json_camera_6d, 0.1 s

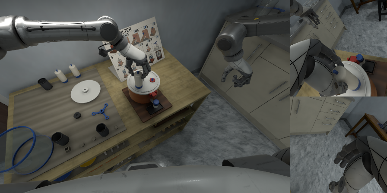R 419 -74 613, 0 57 82, 91 34 -24, 42, tips 14 22 134, 26 79 135, 7 80 135, -11 44 71. L -35 -106 601, 0 56 83, -99 -13 9, 33, tips 15 -27 134, 26 -76 136, 7 -76 135, -11 -43 69. Base. Head -6 55. Camera 670, 0 -56 -83
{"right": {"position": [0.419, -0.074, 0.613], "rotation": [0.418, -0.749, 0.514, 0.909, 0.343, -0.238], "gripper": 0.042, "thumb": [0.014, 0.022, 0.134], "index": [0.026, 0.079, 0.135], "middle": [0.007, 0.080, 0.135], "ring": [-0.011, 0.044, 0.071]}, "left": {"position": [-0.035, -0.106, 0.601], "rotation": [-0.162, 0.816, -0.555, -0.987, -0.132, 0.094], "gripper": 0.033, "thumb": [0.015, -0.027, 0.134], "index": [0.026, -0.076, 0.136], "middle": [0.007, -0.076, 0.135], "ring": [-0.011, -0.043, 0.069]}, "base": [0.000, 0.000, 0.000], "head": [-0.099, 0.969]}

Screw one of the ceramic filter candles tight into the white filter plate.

{"right": {"position": [0.419, -0.074, 0.613], "rotation": [0.418, -0.749, 0.514, 0.909, 0.343, -0.239], "gripper": 0.042, "thumb": [0.014, 0.021, 0.134], "index": [0.026, 0.079, 0.135], "middle": [0.006, 0.080, 0.135], "ring": [-0.011, 0.044, 0.071]}, "left": {"position": [-0.035, -0.106, 0.601], "rotation": [-0.161, 0.814, -0.558, -0.987, -0.133, 0.092], "gripper": 0.017, "thumb": [0.016, -0.045, 0.130], "index": [0.025, -0.065, 0.134], "middle": [0.007, -0.068, 0.133], "ring": [-0.011, -0.043, 0.066]}, "base": [0.000, 0.000, 0.000], "head": [-0.100, 0.967]}
